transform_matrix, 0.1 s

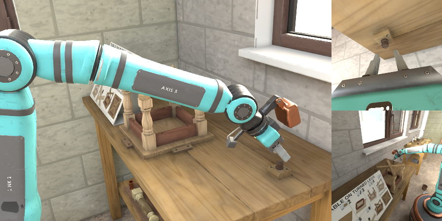R 828 -56 76, 62 0 -78, 0 100 0, 40. Base. Camera 333 -767 570, 21 90 -39, 97 -25 -7
matrix: -0.784 -0.001 0.620 0.828 0.000 1.000 0.003 -0.056 -0.620 0.002 -0.784 0.076; gripper: 0.040
base: 0.000 0.000 0.000

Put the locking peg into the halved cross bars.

matrix: -0.785 -0.002 0.620 0.827 0.001 1.000 0.004 -0.055 -0.620 0.004 -0.785 0.062
